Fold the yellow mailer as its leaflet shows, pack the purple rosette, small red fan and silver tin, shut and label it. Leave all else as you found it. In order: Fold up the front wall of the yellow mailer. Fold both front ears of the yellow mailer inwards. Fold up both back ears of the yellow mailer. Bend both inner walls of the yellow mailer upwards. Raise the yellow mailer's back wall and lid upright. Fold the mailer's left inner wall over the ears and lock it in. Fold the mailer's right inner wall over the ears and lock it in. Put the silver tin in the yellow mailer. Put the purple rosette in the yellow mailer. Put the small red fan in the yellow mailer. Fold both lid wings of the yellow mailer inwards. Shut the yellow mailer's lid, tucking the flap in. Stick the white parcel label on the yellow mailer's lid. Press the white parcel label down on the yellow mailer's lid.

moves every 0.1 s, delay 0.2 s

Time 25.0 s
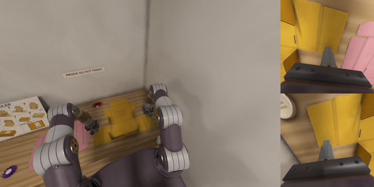C545 R514705378495600499405495469000e522587344 L400706341505600502405505469000e412587309

hold
R501499499
hold
R500501499499500500540 L501501499500500500540
R499503498500500500540 L501503497500501500540
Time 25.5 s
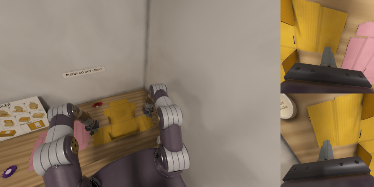C545 R514705378495600499405495469000e522587344 L400706341505600501405505469000e412587309

R499505498500500500540 L501506497500501500540
R500507498500500500540 L500507498500500500540
R501509499500500500540 L499508499500500500536
R503510499500500500518 L498510499
R502510500 L499510498
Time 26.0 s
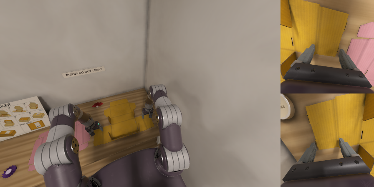C545 R514709377495600498405495469086e522590345 L401709340505600501405505469094e412590309

R499508499 L501508499
R494505497 L506505501
R488502495 L512503503
R487501495500500501500 L513501504
R492497497 L509498503
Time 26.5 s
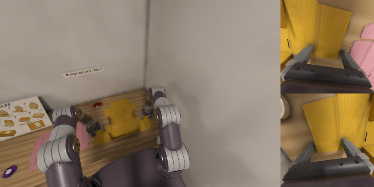C545 R512712377496600498405496469094e520594346 L402713341504600501405504469094e413593311

R492489496 L509490503
R491480495 L511480502
R487475493 L515474502
R483475491 L518474503
R481479491 L520479504
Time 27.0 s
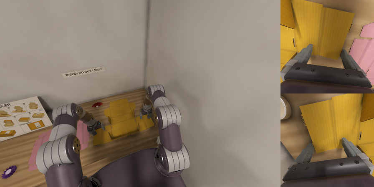C545 R511705377498600500405498469094e518587343 L404705342501600501405502469094e416587310

R480483491 L521484505
R493499495 L509499501501500496500
R516522503 L485522493
R524536506 L477536491
R514535504 L488535495
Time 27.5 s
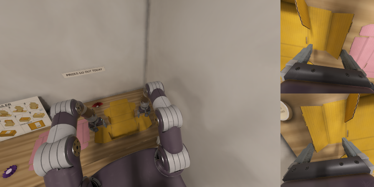C545 R508701377497600499405497468094e517584343 L405701343503600501405503469094e416584310

R502522499 L500522499
R494508495 L507508500
R489491494 L511491501
R485476492 L516475503
R481472491 L520471504
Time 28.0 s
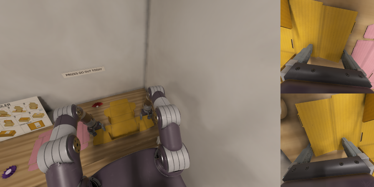C545 R511709377496600499405496469094e519590345 L404710342504600502405504469094e414591311

R481478491 L521478505
R486486494 L516486504
R493494497 L509493502
R498498498
hold
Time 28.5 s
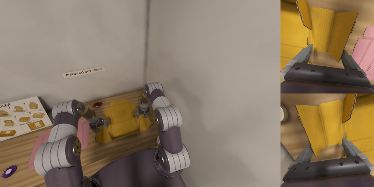C545 R503699374496600499405495469094e515582341 L411700344504600501405504469094e420582310

hold
hold
R501501499501500498460 L499502498499500502460
R502503500502500495460 L498503498498500505460
R502502500501500496460 L498502499499500504460
R500501500500500499460 L499500500500500501460
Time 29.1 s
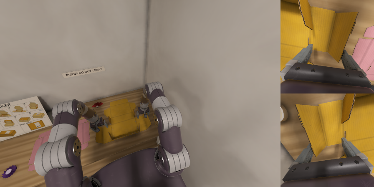C545 R504700374497600499405497469061e514582340 L411700343502600500405502469074e421583310

R500502499500500500463 L500501500500500500460
R499500499 L501501500500500500480
R494489498 L501490499
R488477497500499501500 L503476500
R481471494 L508470500
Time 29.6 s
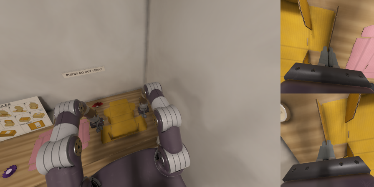C545 R504699374501600500405501469002e513581340 L410700343499600499405499469006e421581310

R475473491499499503500 L514472502
R469478489 L518478504501499497500
R469485490498498505500 L518485505
R481498495 L504497500
R496511500 L489509495
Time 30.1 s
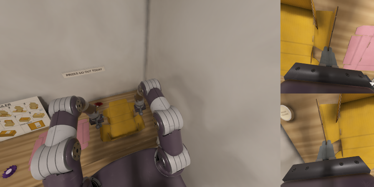C545 R495685372504600501405505468005e506571334 L414686345496600499405496468003e426571307

R503519503 L481516492501499497500
R504520502 L482516493
R500514500499499504500 L490511495
hold
R496503496 L503502499
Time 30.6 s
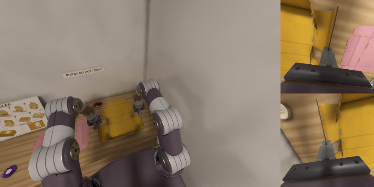C545 R496689373503600501406504467003e508575336 L407690342498600499406498467002e420574306

hold
hold
R496503496499499504540 L503502499501500497540
R496503497499499504540 L503501499501500497540
R496502497499500504540 L503501500501500497540
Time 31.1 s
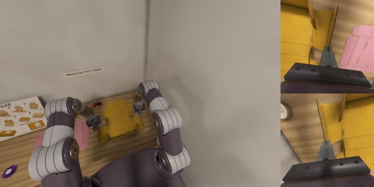C545 R496690373503600501406504467002e508575336 L406690342497600499406497467002e420575306

R499499499499500502540 L501499500501500498540
R501499498500500501540 L501499499500500499540
R501499499500500501520 L500499498500500500513
L500499499
hold
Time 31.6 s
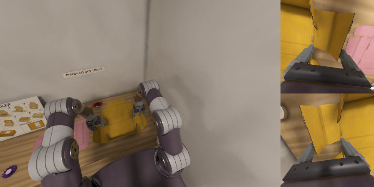C545 R495691372500600500406501466094e508575336 L408691342500600500406500467090e420575306

R500496499500499500500 L501496499
R498477501500493500500 L504476500
R495459503500485500500 L510458501
R489464506500473500500 L529465505
R483482508500462500500 L548484509
